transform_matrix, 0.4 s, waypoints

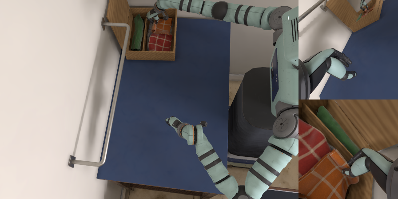R 675 -432 56, -13 -4 -99, 99 1 -13, 0, tips 11 29 105, 14 41 105, 3 43 104. L 500 191 122, 11 -8 -99, -81 57 -14, 24, tips 13 -21 105, 18 -58 105, 3 -58 105. Base. Camera 455 568 1364, 13 -37 -92, -99 -13 -9
right matrix: -0.016 0.991 -0.134 0.675 0.999 0.011 -0.043 -0.432 -0.041 -0.134 -0.990 0.056; gripper: 0.000; thumb: 0.011 0.029 0.105; index: 0.014 0.041 0.105; middle: 0.003 0.043 0.104
left matrix: -0.575 -0.811 0.111 0.500 -0.818 0.569 -0.081 0.191 0.003 -0.137 -0.991 0.122; gripper: 0.024; thumb: 0.013 -0.021 0.105; index: 0.018 -0.058 0.105; middle: 0.003 -0.058 0.105
base: 0.000 0.000 0.000

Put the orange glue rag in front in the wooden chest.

right matrix: -0.014 0.996 -0.093 0.677 0.999 0.011 -0.037 -0.432 -0.035 -0.093 -0.995 0.051; thumb: 0.014 0.046 0.099; index: 0.016 0.032 0.101; middle: 0.004 0.040 0.103
left matrix: -0.575 -0.811 0.111 0.500 -0.818 0.569 -0.080 0.191 0.002 -0.137 -0.991 0.122; gripper: 0.025
